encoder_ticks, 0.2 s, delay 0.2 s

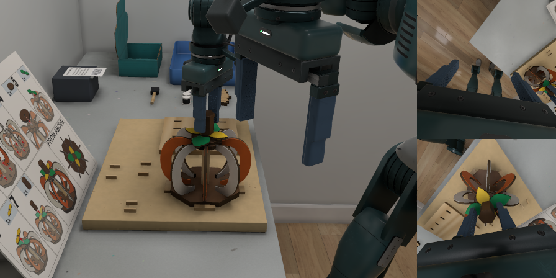R joints 81 67 -83 121 -93 91 -67, 383 -275 174, 0 0 -100, 86 51 0, 42. L joints 111 22 -94 76 -72 98 -125, 512 94 339, 0 0 -100, 0 -100 0, 110. Torso joints 420. Base. Camera 820 475 563, -45 -77 -44, -87 50 2
2975,2807,1109,3421,989,3086,1286,42,3307,2296,980,2915,1227,3166,627,110,420,0,0,2048

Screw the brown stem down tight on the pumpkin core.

2971,2806,1108,3419,987,3083,704,42,3305,2296,979,2917,1225,3163,628,110,422,0,0,2048
